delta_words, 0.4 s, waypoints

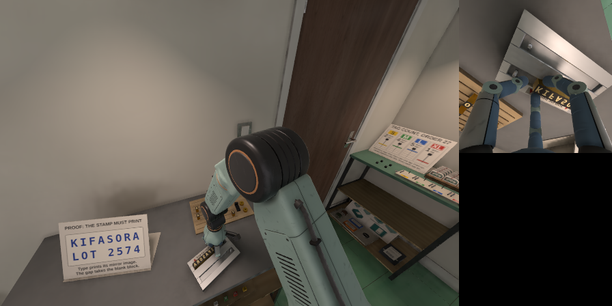R -59 689 354, -2 100 1, -73 -1 -68, 29, tips 0 -23 147, 20 11 147, -19 11 146. Base. Camera 726, 0 52 85, 100 0 0

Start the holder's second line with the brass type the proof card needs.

R left 9 up 26 away 14 close 1t500500500i499500499m501499500 B500500500
